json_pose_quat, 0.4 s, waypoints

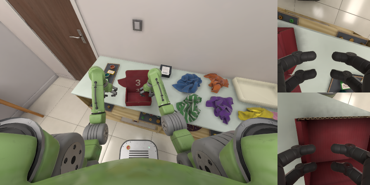R 514 -62 80, 0 15 -99, -3 99 15, 24, tips 18 -21 131, 18 20 130, -18 20 130, -18 -21 131. L 483 226 143, 11 -1 -99, -1 100 -2, 25, tips 18 21 131, 18 -20 130, -18 -20 131, -18 20 131. Base. Head 0 57. Camera 102 1 763, 54 0 -84, 0 -100 0
{"right": {"position": [0.514, -0.062, 0.080], "rotation": [0.001, 0.014, -0.997, -0.077], "gripper": 0.024, "thumb": [0.018, -0.021, 0.131], "index": [0.018, 0.020, 0.130], "middle": [-0.018, 0.020, 0.130], "ring": [-0.018, -0.021, 0.131]}, "left": {"position": [0.483, 0.226, 0.143], "rotation": [0.054, -0.004, 0.999, -0.007], "gripper": 0.025, "thumb": [0.018, 0.021, 0.131], "index": [0.018, -0.020, 0.130], "middle": [-0.018, -0.020, 0.131], "ring": [-0.018, 0.020, 0.131]}, "base": [0.000, 0.000, 0.000], "head": [0.001, 1.001]}

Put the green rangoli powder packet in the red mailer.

{"right": {"position": [0.517, -0.116, 0.120], "rotation": [-0.033, 0.010, -0.999, -0.040], "gripper": 0.025, "thumb": [0.018, -0.020, 0.131], "index": [0.018, 0.019, 0.130], "middle": [-0.018, 0.019, 0.130]}, "left": {"position": [0.479, 0.238, 0.145], "rotation": [0.053, -0.002, 0.999, 0.000], "thumb": [0.018, 0.021, 0.132], "index": [0.018, -0.020, 0.131]}, "head": [0.000, 1.001]}
